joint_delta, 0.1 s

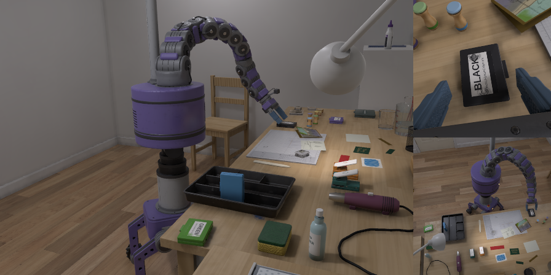R joints -50 23 30 21 61 -15 144, 629 38 38, 49 -48 -73, -71 -70 -1, 94. Torso joints 119. Base. Camera -307 -1607 498, 28 92 -29, 95 -30 -3

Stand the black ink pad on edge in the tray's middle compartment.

R490510499494508507508493 B500500500
